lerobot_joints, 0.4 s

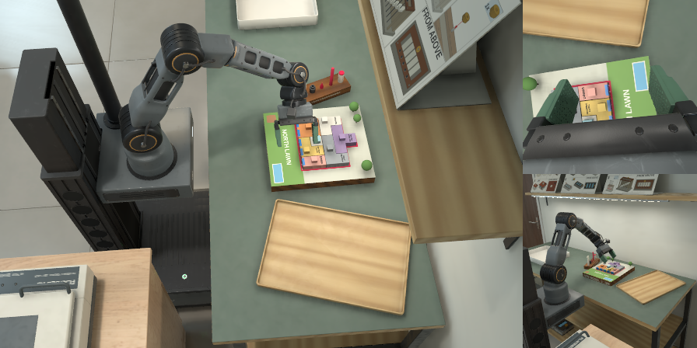R joints -11 24 104 -48 69 -56, 506 -48 173, 3 -70 -72, -100 -3 -1, 94. Torso joints 454. Base. Camera 378 -943 1485, 1 51 -86, 100 -6 -2
{"j1.pos": -10.6, "j2.pos": 24.3, "j3.pos": 104.0, "j4.pos": -47.7, "j5.pos": 68.6, "j6.pos": -55.9, "grip.pos": 100, "t1.pos": 453.8, "forward.pos": 0.0, "left.pos": 0.0, "turn_left.pos": 0.0}

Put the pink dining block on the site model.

{"j1.pos": -11.0, "j2.pos": 22.5, "j3.pos": 106.9, "j4.pos": -47.7, "j5.pos": 68.3, "j6.pos": -54.8, "grip.pos": 100, "t1.pos": 453.8, "forward.pos": 0.0, "left.pos": 0.0, "turn_left.pos": 0.0}
